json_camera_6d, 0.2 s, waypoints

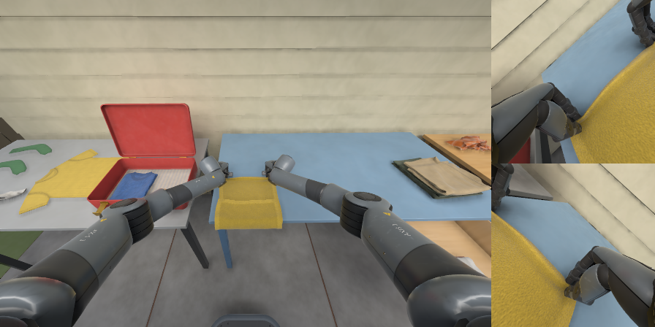R 129 70 906, -1 70 71, -19 -70 69, 3, tips 16 33 124, 24 53 125, 6 51 126, -13 51 121. L -115 76 900, 2 71 71, -16 70 -69, 3, tips 16 -34 124, 24 -53 126, 6 -52 126, -13 -48 121. Base. Head 0 43. Camera 1507, 0 -73 -68
{"right": {"position": [0.129, 0.070, 0.906], "rotation": [-0.982, 0.129, -0.141, -0.190, -0.699, 0.689], "gripper": 0.003, "thumb": [0.016, 0.033, 0.124], "index": [0.024, 0.053, 0.125], "middle": [0.006, 0.051, 0.126], "ring": [-0.013, 0.051, 0.121]}, "left": {"position": [-0.115, 0.076, 0.900], "rotation": [0.986, 0.102, -0.130, -0.164, 0.702, -0.693], "gripper": 0.003, "thumb": [0.016, -0.034, 0.124], "index": [0.024, -0.053, 0.126], "middle": [0.006, -0.052, 0.126], "ring": [-0.013, -0.048, 0.121]}, "base": [0.000, 0.000, 0.000], "head": [0.000, 0.750]}

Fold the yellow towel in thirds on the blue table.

{"right": {"position": [0.131, 0.075, 0.909], "rotation": [-0.983, 0.123, -0.136, -0.183, -0.687, 0.703], "gripper": 0.001, "thumb": [0.021, 0.068, 0.110], "index": [0.022, 0.034, 0.117], "middle": [0.006, 0.043, 0.120], "ring": [-0.012, 0.047, 0.121]}, "left": {"position": [-0.116, 0.081, 0.903], "rotation": [0.987, 0.103, -0.127, -0.162, 0.705, -0.691], "gripper": 0.000, "thumb": [0.020, -0.066, 0.111], "index": [0.022, -0.031, 0.116], "middle": [0.006, -0.042, 0.120], "ring": [-0.013, -0.048, 0.121]}, "base": [0.000, 0.000, -0.001], "head": [-0.001, 0.750]}
